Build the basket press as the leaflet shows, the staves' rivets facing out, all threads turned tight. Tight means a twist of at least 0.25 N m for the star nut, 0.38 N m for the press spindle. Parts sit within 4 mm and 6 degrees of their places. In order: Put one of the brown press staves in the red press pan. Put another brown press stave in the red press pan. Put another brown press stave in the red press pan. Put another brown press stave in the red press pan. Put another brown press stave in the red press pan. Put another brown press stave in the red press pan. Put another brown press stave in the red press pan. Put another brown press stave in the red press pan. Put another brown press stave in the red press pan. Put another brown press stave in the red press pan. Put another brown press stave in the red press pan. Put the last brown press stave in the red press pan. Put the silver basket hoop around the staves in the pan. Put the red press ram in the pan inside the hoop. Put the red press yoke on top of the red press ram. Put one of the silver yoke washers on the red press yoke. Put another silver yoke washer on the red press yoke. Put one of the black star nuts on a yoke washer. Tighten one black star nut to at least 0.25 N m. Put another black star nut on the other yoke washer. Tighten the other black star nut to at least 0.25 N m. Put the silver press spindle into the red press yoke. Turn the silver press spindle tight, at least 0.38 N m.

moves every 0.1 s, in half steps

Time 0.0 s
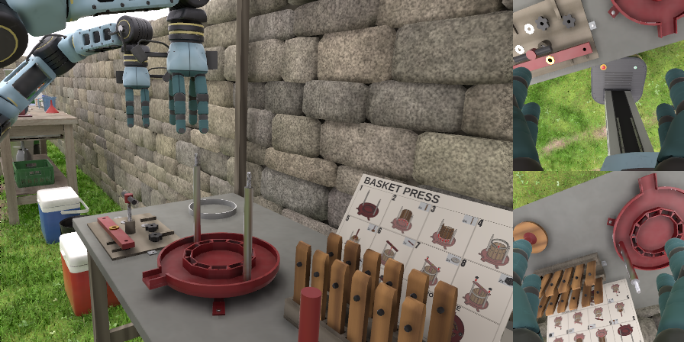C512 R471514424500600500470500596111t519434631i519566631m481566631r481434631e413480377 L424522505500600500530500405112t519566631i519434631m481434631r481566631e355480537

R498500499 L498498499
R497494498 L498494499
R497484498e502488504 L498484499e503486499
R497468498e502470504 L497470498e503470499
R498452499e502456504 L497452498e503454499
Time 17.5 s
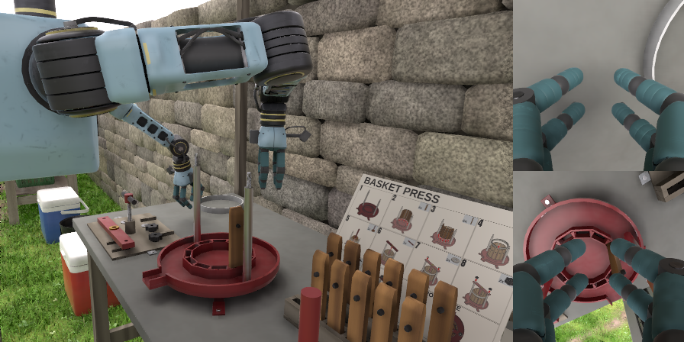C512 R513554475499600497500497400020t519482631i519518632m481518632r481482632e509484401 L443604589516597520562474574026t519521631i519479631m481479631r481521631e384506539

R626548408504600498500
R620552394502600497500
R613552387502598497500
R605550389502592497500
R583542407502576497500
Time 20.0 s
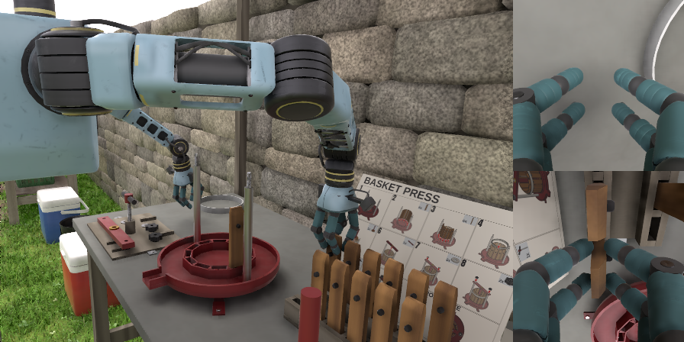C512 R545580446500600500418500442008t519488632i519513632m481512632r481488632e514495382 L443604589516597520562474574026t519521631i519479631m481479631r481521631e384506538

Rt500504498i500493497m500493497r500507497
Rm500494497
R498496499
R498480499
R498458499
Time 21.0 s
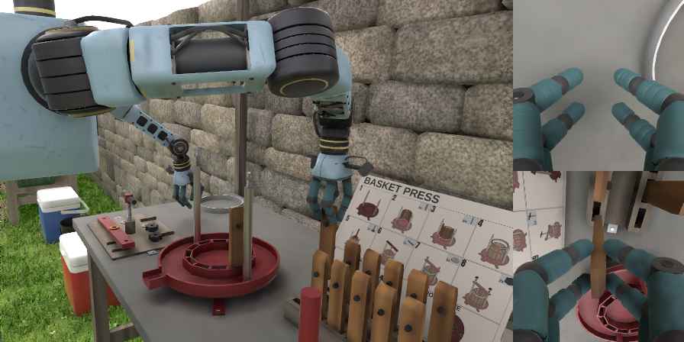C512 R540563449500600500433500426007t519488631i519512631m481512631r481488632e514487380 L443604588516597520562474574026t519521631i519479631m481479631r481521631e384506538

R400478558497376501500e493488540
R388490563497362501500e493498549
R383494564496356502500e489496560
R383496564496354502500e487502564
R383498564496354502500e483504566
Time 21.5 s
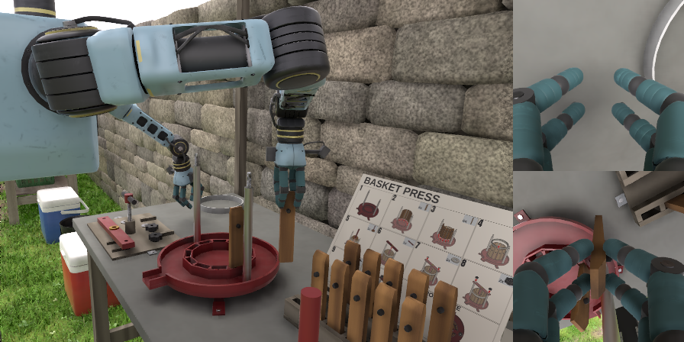C512 R518561463501600497524497403007t519488631i519512631m481512631r481488632e513485389 L443604589516597520562474574026t519521631i519479631m481479631r481521631e384506538

R383498564497356501500e479504569
R389498561499362502500
R407496551499386502500
R431498537499416502500
R460502518499450502500
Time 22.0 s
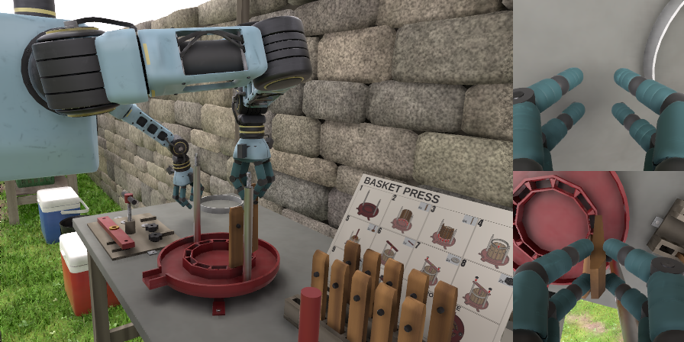C512 R499561474503600497588496452007t519488631i519512631m481512631r481488632e509486402 L443604589516597520562474574026t519521631i519479631m481479631r481521631e384506538

R482506508
hold
R498502499502498501500
R499500497
hold
hold
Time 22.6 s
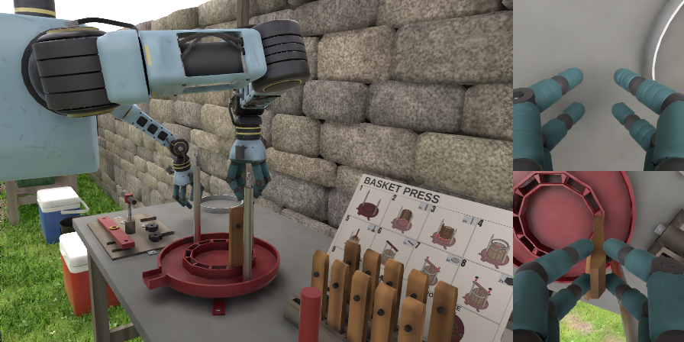C512 R498562475502600497591497458007t519488631i519512631m481512631r481488632e508487403 L443604589516597520562474574026t519521631i519479631m481479631r481521631e384506538

hold
hold
R500498496
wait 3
R498502492
R496506486500498500500
R496514486
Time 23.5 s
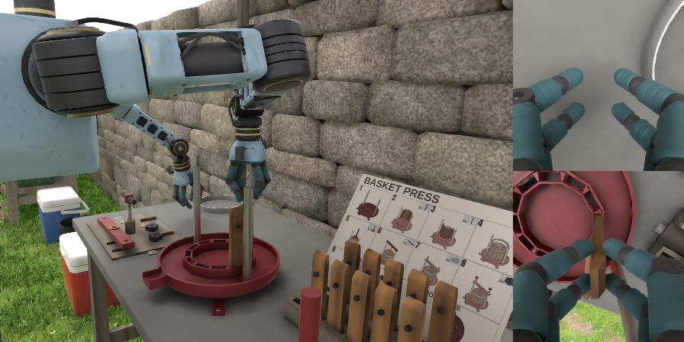C512 R497562474503600497591497459007t519488631i519512631m481512631r481488632e508487403 L443604589516597520562474574026t519521631i519479631m481479631r481521631e384506538

R496522491
R499528495
R498530496
R499522497
hold
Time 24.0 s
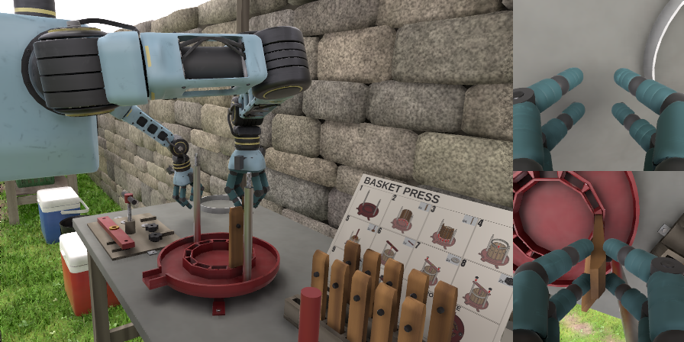C512 R497568474502600497591497459007t519488631i519512631m481512631r481488632e508489403 L443604589516597520562474574026t519521631i519479631m481479631r481521631e384506538

hold
hold
hold
R499510497
R500522496
R500526496501500503500
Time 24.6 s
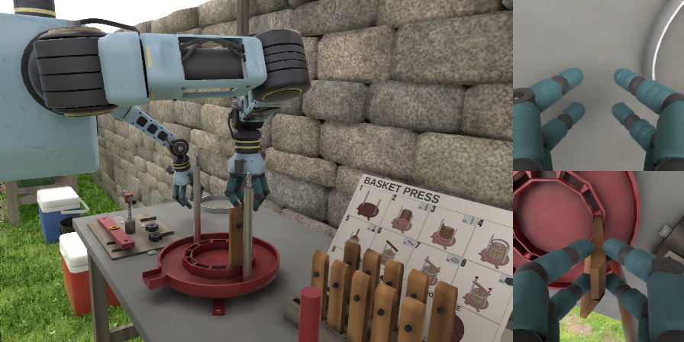C512 R497570474502600497591497459007t519488631i519512631m481512631r481488632e508490403 L443604589516597520562474574026t519521631i519479631m481479631r481521631e384506538

R500520496t500503499i500496498m500496498r500505498
R499512497t500501499i500499499m500499499r500502499
Rt500499500i500501500m500501500r500499500
Rt500496500i500503500m500503500r500496500
Rt500495500i500505500m500505500r500495500
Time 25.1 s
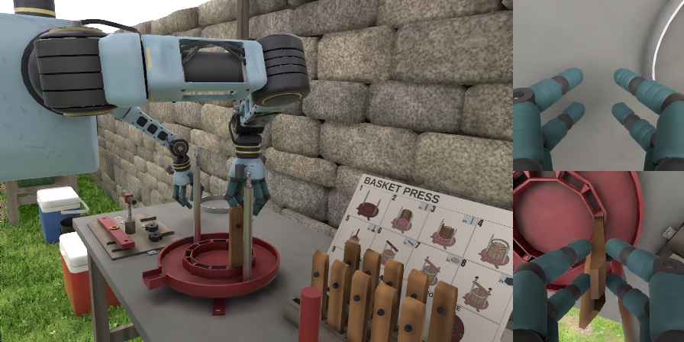C512 R497572474501600497591498459012t519486631i519514631m481514631r481486632e508492403 L443604589516597520562474574026t519521631i519479631m481479631r481521631e384506538

Rt500494500i500505500m500505500r500494500
Rt500497500r500496500
Rr500498500
R499496497
R497488498
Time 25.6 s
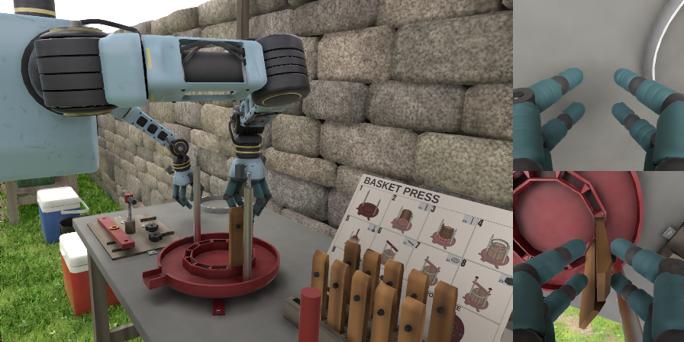C512 R497572474501600497591498459020t519482631i519518632m481519631r481481632e508492403 L443604589516597520562474574026t519521631i519479631m481479631r481521631e384506538

R496474500
R497442498m500499500
R501416494500508500500
R527426472500536500500
R556454449500572500500
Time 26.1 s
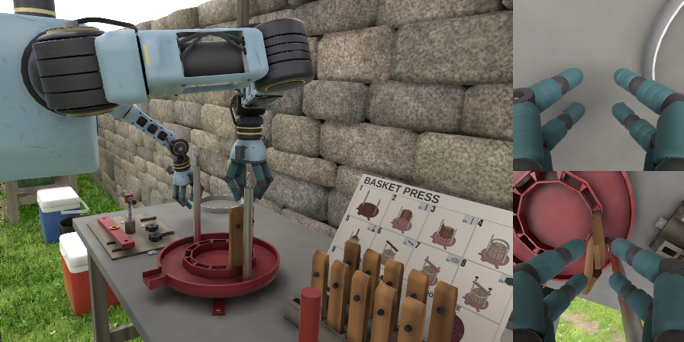C512 R499560472501600497586498450020t519482631i519518632m481518631r481481632e509487401 L443604589516597520562474574026t519521631i519479631m481479631r481521631e384506538

R582488420500606500500e524482422
R594510399502628501500
R593520385503638499500
R587524375501642498500
R583526370501644498500
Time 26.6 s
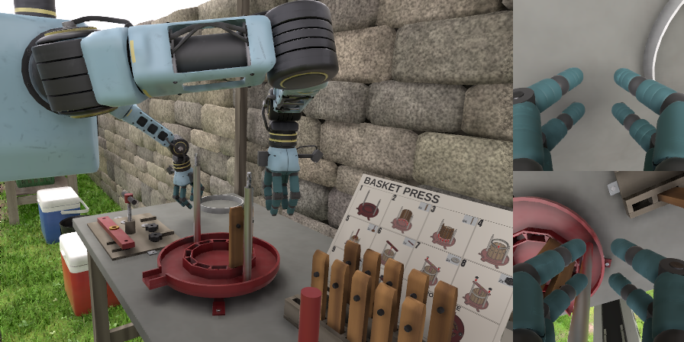C512 R517563451499600499514499401020t519482631i519519632m481518631r481481632e514485380 L443604589516597520562474574026t519521631i519479631m481479631r481521631e384506538

R581526369501644498500
R580528371501644498500e493506395
R576528375498638499500
R563522398498614499500
R544516424498584499500
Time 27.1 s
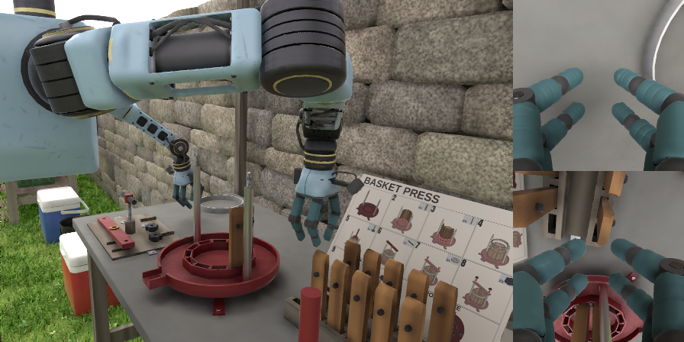C512 R532568427499600500428500430020t519482631i519519632m481518631r481481632e512487358 L443604588516597520562474574026t519521631i519479631m481479631r481521631e384506538

R526510455498550499500
hold
hold
hold
R499498497
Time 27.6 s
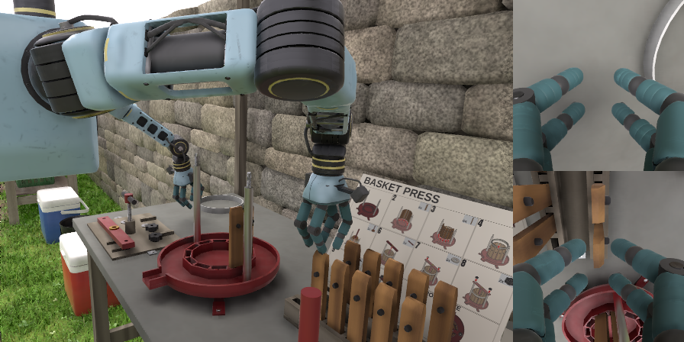C512 R535569423500600500418500443020t519482631i519519632m481518631r481481632e511487354 L443604589516597520562474574026t519521631i519479631m481479631r481521631e384506538

hold
hold
hold
hold
hold
R497516498
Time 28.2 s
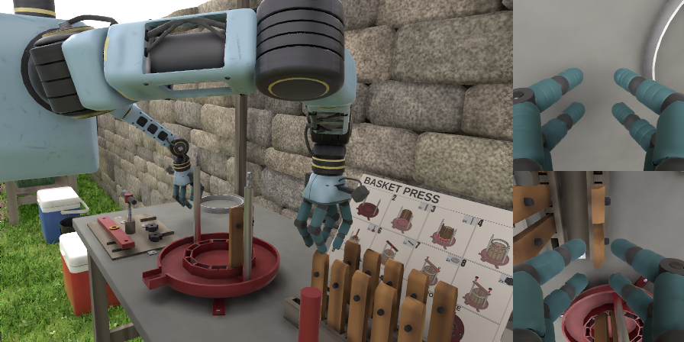C512 R535569423500600500418500442020t519482631i519519632m481518631r481481632e511487354 L443604589516597520562474574026t519521631i519479631m481479631r481521631e384506538

R497532498
R497548498
R498554499503500499500
R497548498
R498536499t500505500i500494500m500494500r500506500
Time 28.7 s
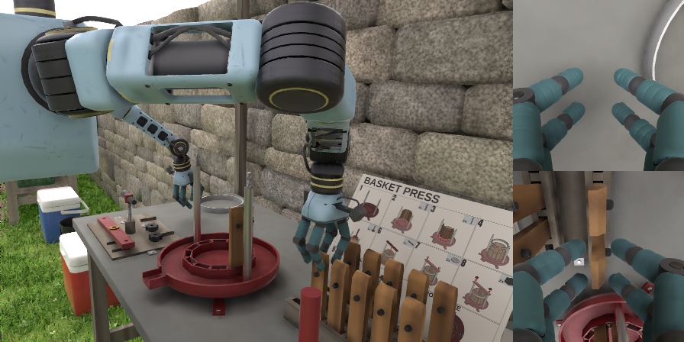C512 R534578423500600500418500442020t519482631i519518632m481517631r481482632e512491356 L443604589516597520562474574026t519521631i519479631m481479631r481521631e384506538

R497520498
R499510497t500505500i500494500m500494500r500506500
Rt500506500i500494500m500494500r500506500
Ri500494500m500499500r500502500
Rt500502499i500496498m500496498r500505498
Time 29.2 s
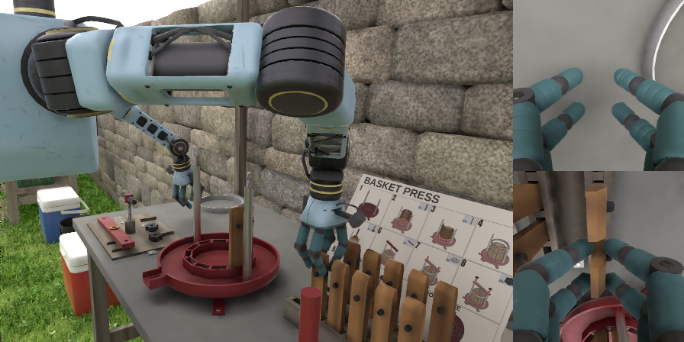C512 R534580423500600500418500442007t519488632i519512632m481512632r481487632e512492357 L443604589516597520562474574026t519521631i519479631m481479631r481521631e384506538

Rt500503498i500493497m500492497r500507497
R498500499m500493497
R498496499i500494497
R498480499
R498458499
R498426499500498500500
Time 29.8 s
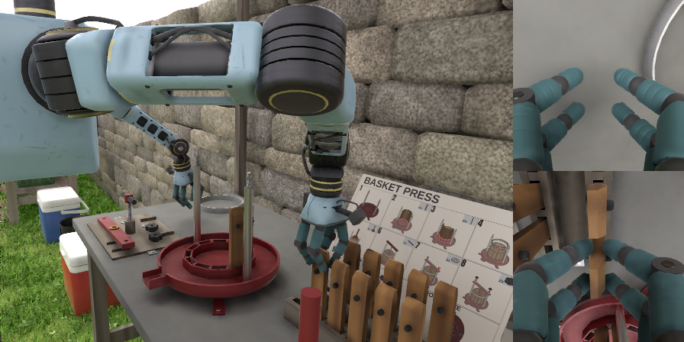C512 R534578423500600501418500442007t519488631i519512631m481512631r481488632e512491356 L443604589516597520562474574026t519521631i519479631m481479631r481521631e384506538

R495404504500492500500e494466490
R486406529499466502500e499462513
R475424560497434501500
R462450591497400501500
R453470616497376501500
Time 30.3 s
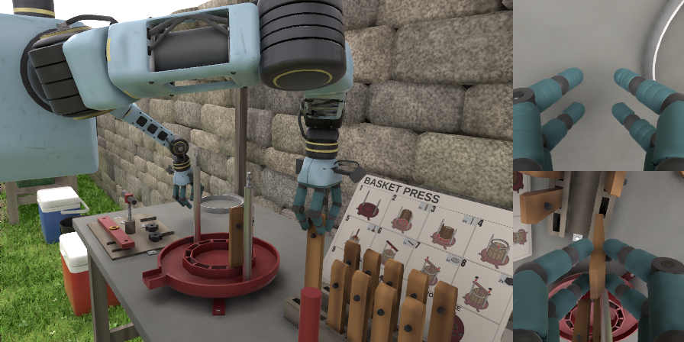C512 R531562431500600500439500421007t519488631i519512631m481512631r481488632e512485360 L443604588516597520562474574026t519521631i519479631m481479631r481521631e384507538

R446484628499362502500
R444492631499356502500
R439494631499354502500e495508630
R436498629499352502500e485510632
R431500629500352500500e475512629
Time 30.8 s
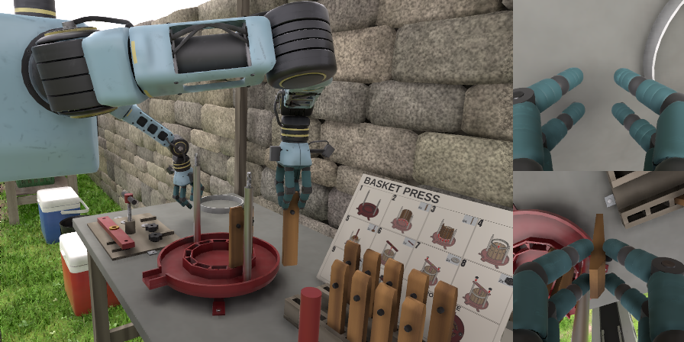C512 R521559457500600497534497406007t519488631i519512631m481512631r481488632e513485385 L443604589516597520562474574026t519521631i519479631m481479631r481521631e384506539

R430502628500352500500
R421504618500354500500
R416506604501358498500
R413506577503372499500
R421504549503394499500
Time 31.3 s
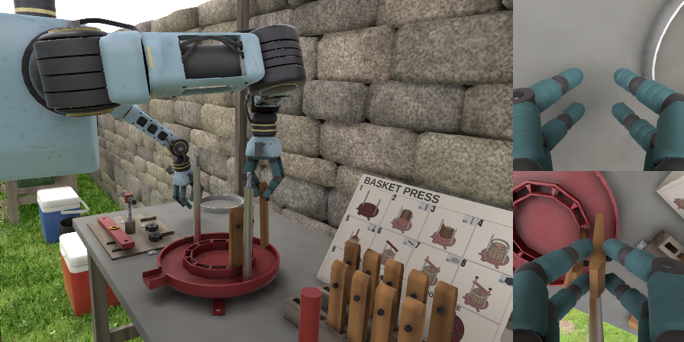C512 R505560481503600497598496479007t519488631i519512631m481512631r481488632e506488407 L443604589516597520562474574026t519521631i519479631m481479631r481521631e384506538

R444506526503432499500
R472508509
R490506501500488500500
R497504498500496500500
hold
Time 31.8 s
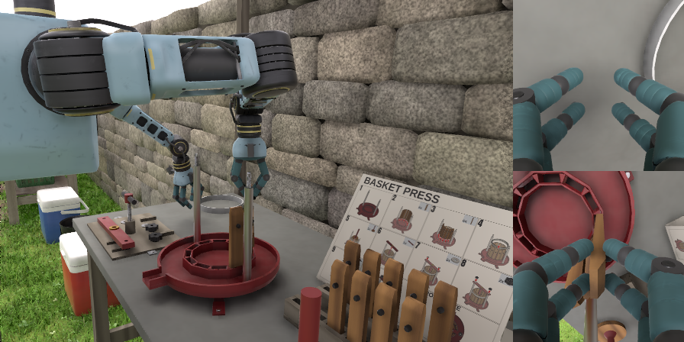C512 R498562485504600499600496509007t519488631i519512631m481512631r481488632e504490411 L443604589516597520562474574026t519521631i519479631m481479631r481521631e384506538

hold
hold
hold
R501500489499498502500
R501504482498498503500
R500514484
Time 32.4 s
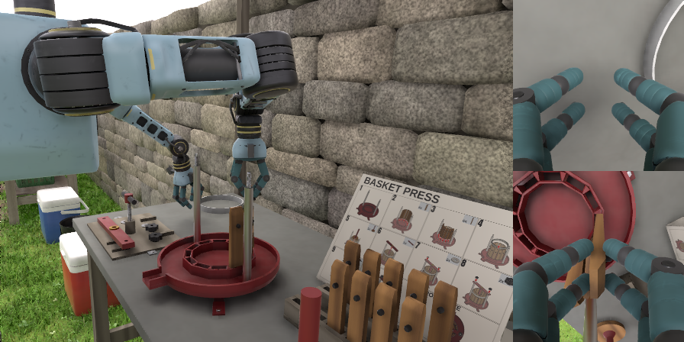C512 R498562484503600498599497510007t519488631i519512631m481512631r481488632e505490410 L443604589516597520562474574026t519521631i519479631m481479631r481521631e384506538

R500522488
R499528493
R500530496
R499522497
hold
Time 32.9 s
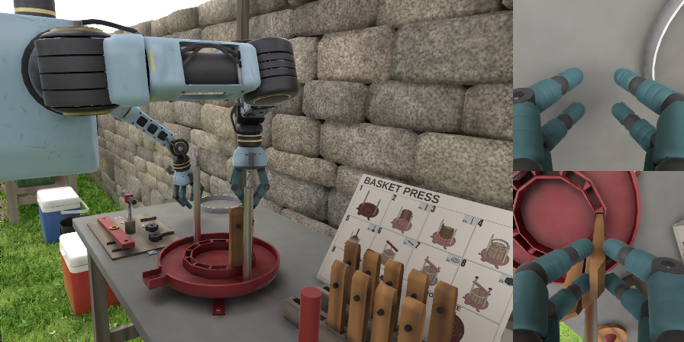C512 R498568483502600498599498510007t519488631i519512631m481512631r481488632e505492410 L443604589516597520562474574026t519521631i519479631m481479631r481521631e384506538

hold
hold
hold
R501510498
R502522497
R502524497
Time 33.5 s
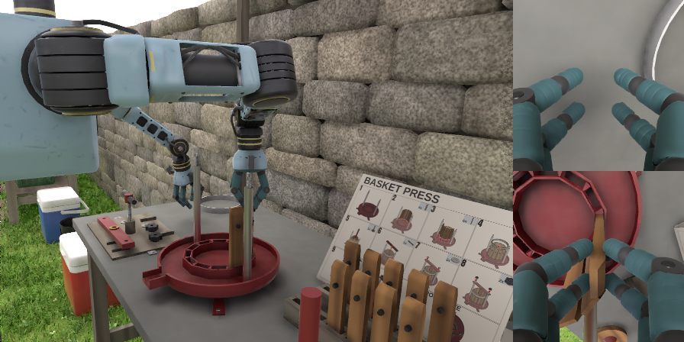C512 R499570483502600498599498510007t519488631i519512631m481512631r481488632e505494410 L443604589516597520562474574026t519521631i519479631m481479631r481521631e384506538

R499520497t500502499i500496499m500495498r500505498
R499512497t500501500i500499500m500498500r500502500
Rt500499500i500501500m500501500r500499500
Rt500497500i500503500m500503500r500497500
Rt500495500i500505500m500505500r500495500
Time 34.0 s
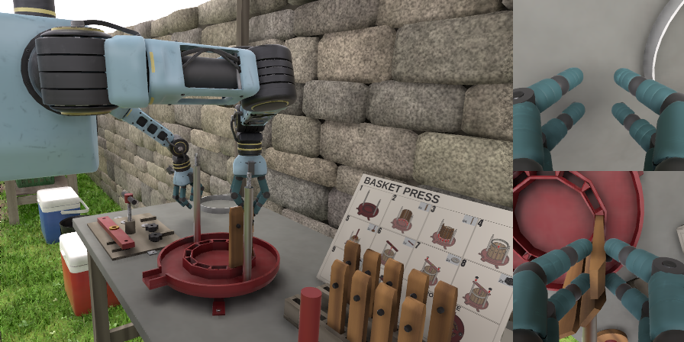C512 R499572483502600498599498510010t519487631i519513631m481513632r481486632e505495411 L443604589516597520562474574026t519521631i519479631m481479631r481521631e384506538

Rt500494500i500505499m500506499r500494499
Rt500497500m500504499r500496499
Ri500502500r500499500
R499496497
R498486496
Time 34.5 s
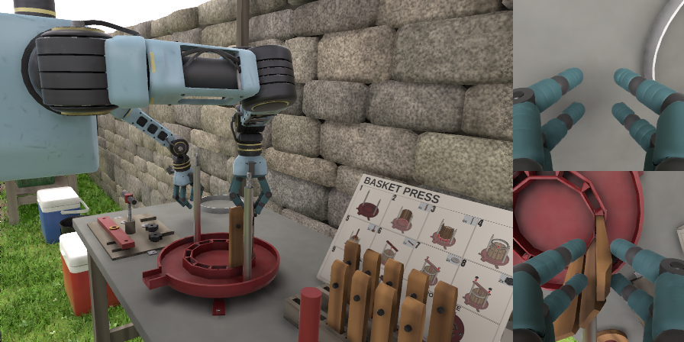C512 R499572483502600498599498510020t519482631i519518631m481518631r481482632e505495411 L443604589516597520562474574026t519521631i519479631m481479631r481521631e384506538

R495472497r500500499
R496440495
R503414490499508502500
R528422470501542503500e515456469
R556452449502578501500
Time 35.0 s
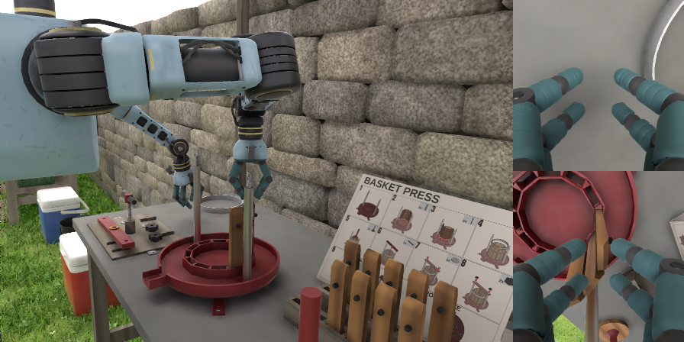C512 R499561482502600498600498504020t519482631i519518631m481518631r481482631e506489408 L443604589516597520562474574026t519521631i519479631m481479631r481521631e384506538

R583486427502612501500
R600506414502634501500
R605516408500644500500
R607522405500648500500
R606522406500650500500
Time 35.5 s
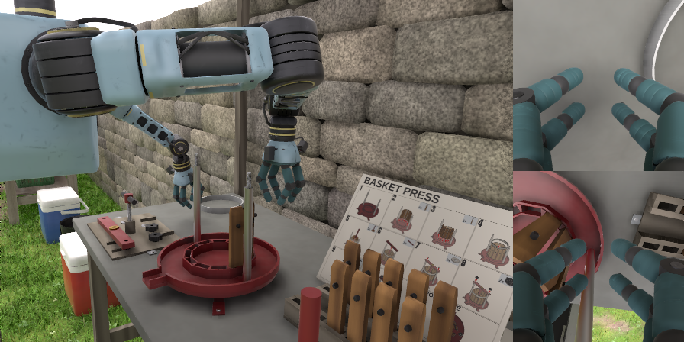C512 R518561466499600499565499424020t519482631i519518631m481518631r481482631e512487392 L443604589516597520562474574026t519521631i519479631m481479631r481521631e384506538

R607524405501650498500e516506428
R609524406499650497500e510500439
R609522406499650497500
R606522406499648497500
R602520411499642497500
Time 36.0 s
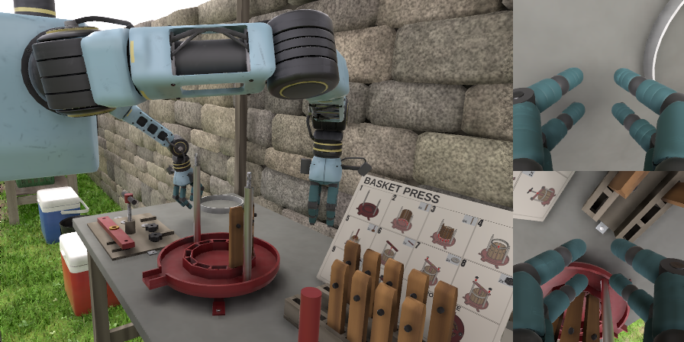C512 R540566447499600500466499406020t519482631i519518631m481518631r481482631e514488378 L443604589516597520562474574026t519521631i519479631m481479631r481521631e384506538

R585518424499618497500
R562512443501588498500
R536508465501552498500
R516502484
hold
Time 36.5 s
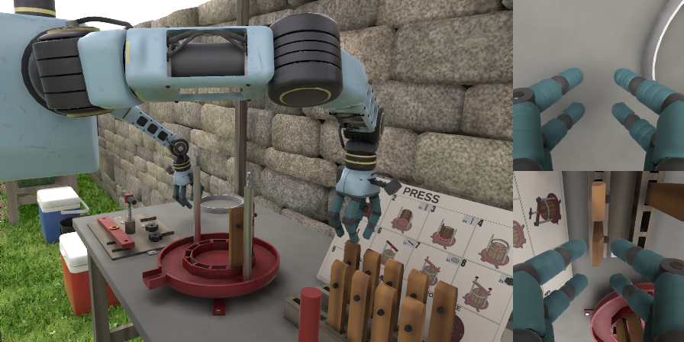C512 R553569436500600500419500442020t519482631i519518631m481518631r481482631e515490373 L443604589516597520562474574026t519521631i519479631m481479631r481521631e384506538

hold
hold
hold
hold
hold
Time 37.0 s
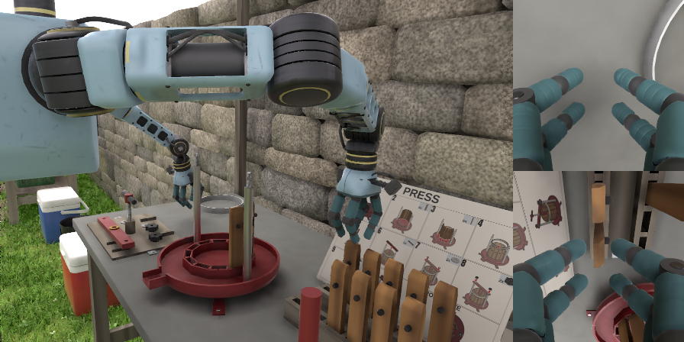C512 R553569436500600500418500442020t519482631i519518631m481518631r481482631e515490373 L443604589516597520562474574026t519521631i519479631m481479631r481521631e384506538

hold
hold
R496516500
R496532500
R497550498
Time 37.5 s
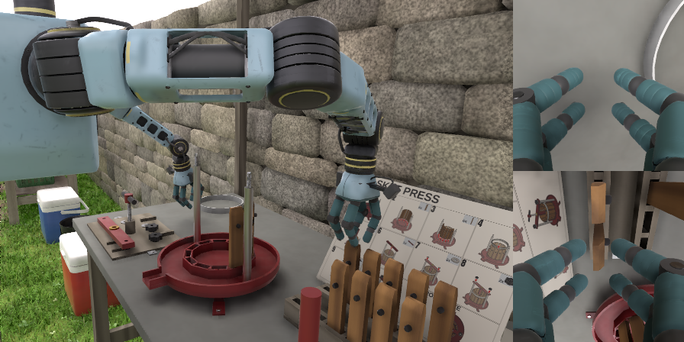C512 R553572436500600500418500442020t519482631i519518631m481518631r481482631e515491374 L443604589516597520562474574026t519521631i519479631m481479631r481521631e384506538

R497556498
R499548497
R498536496t500505500i500494500m500496501r500504501
R499522497
Rt500505500i500494500m500495500r500504500
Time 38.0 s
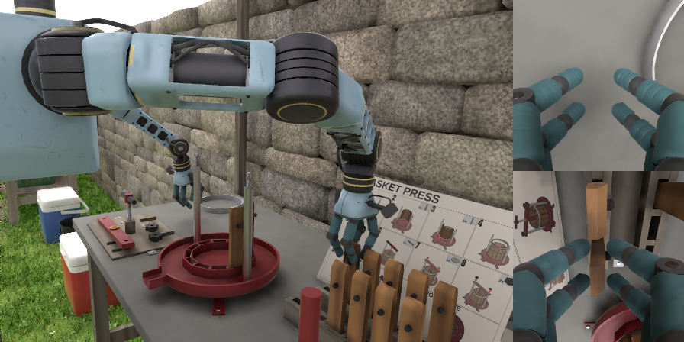C512 R553580436500600500419500442011t519486631i519514631m481515632r481485631e515495375 L443604589516597520562474574026t519521631i519479631m481479631r481521631e384506538

R498502499t500505500i500494500m500494500r500506500
Rt500505500i500494500m500494500r500506500
Rt500500499i500499500m500494500r500505500
Rt500503498i500494497m500496498r500504498
Rt500505498i500492496m500494497r500505497
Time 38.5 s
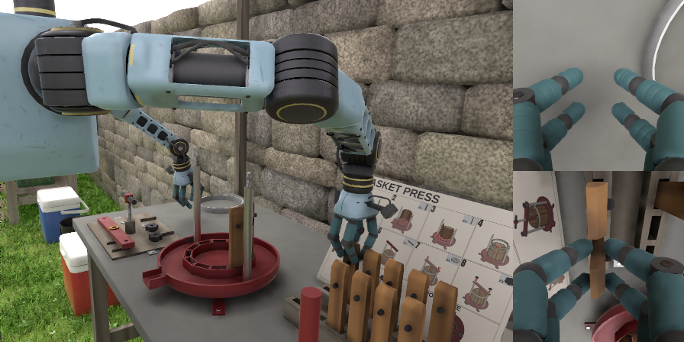C512 R553580436500600500419500442007t519488631i519512632m481512632r481488632e515495376 L443604589516597520562474574026t519521631i519479631m481479631r481521631e384506538

Rt500505499i500493497m500495497
Rt500504499i500494498
R499496497
R499478497
R499456497
